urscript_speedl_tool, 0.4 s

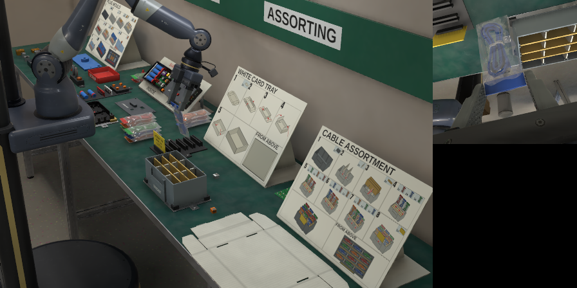R -134 766 1868, -36 90 -24, 58 2 -82, 56. Base. Camera 1000, 0 44 90, 100 0 0

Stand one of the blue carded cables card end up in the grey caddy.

speedl(in_tool([-0.067, 0.232, 0.033, 0.03, -0.45, 0.04]), a=5)
rq_move(132)
set_base([0.000, 0.000, 0.000])
